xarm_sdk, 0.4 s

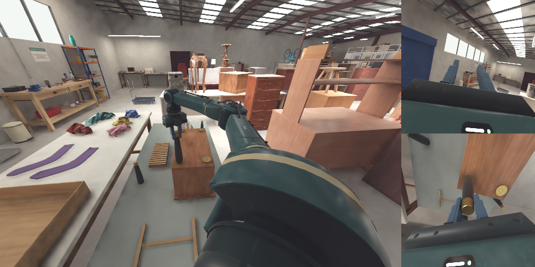R 492 -549 429, -1 -1 -100, -44 -90 1, 26. L 521 260 784, 89 -9 46, -10 -100 0, 42. Base. Head -60 29. Camera 75 -79 781, 44 -76 -48, -87 -50 0
right.set_servo_cartesian([491.6, -549.2, 429.4, 179.6, 0.2, -25.9])
right.set_gripper_position(200)
left.set_servo_cartesian([521.2, 260.1, 783.7, -0.4, -62.9, 174.8])
left.set_gripper_position(324)
base.move(0.0, 0.0, 0.0)
head.move(-60.0, 28.6)

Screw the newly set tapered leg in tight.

right.set_servo_cartesian([492.1, -549.6, 429.2, 179.7, -0.2, -65.7])
right.set_gripper_position(0)
base.move(0.1, 0.0, 0.0)
head.move(-59.8, 28.6)
